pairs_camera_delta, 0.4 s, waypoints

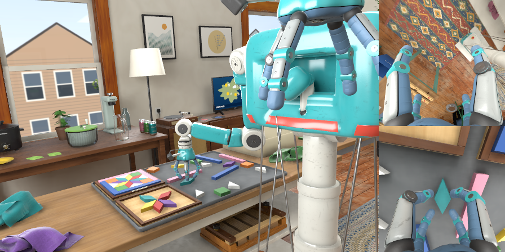R -8 216 1261, 7 98 17, 3 -17 98, 45, tips 0 -29 124, 29 0 124, 0 29 123, -29 0 123. L 142 -38 322, 7 98 17, -59 -10 80, 126, tips 0 73 123, 73 0 123, 0 -73 123, -73 0 123. Base. Camera 479, -7 -98 -18

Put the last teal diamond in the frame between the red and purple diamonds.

R: position x=+1 y=+17 z=+4 rotation rx=+0.2 ry=+0.7 rz=+0.2 grip=+1 thumb thumb_x=+0 thumb_y=-1 thumb_z=+0 index index_x=+0 index_y=+0 index_z=+0 middle middle_x=+0 middle_y=+0 middle_z=+0 ring ring_x=+0 ring_y=+0 ring_z=+0 | L: position x=+0 y=+0 z=+0 rotation rx=+0.0 ry=-0.1 rz=+0.0
